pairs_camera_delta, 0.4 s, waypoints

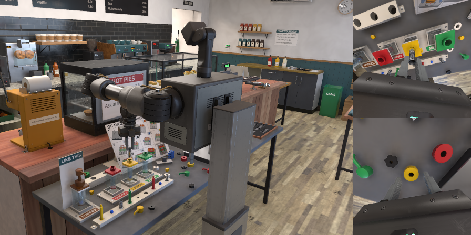R 94 271 1908, -3 96 29, -6 -29 96, 58. L -254 162 1598, -3 96 29, 91 -9 40, 18. Base. Camera 856, 3 -96 -29

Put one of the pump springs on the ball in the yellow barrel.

R: position x=+0 y=-1 z=+0 rotation rx=+0.0 ry=+0.1 rz=+0.1 | L: position x=+0 y=+12 z=+2 rotation rx=+0.4 ry=+0.3 rz=+0.2 grip=-4 | base forward=+0 left=+0 turn_left=-0.1
